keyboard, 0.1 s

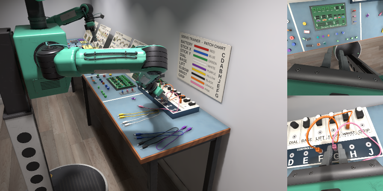R 129 598 1174, 63 71 32, 46 0 -89, 16. L -345 325 1557, 21 97 -13, 12 -16 -98, 19. Base. Camera 669, 0 44 90, 100 0 0

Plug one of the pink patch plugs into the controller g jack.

R> x16
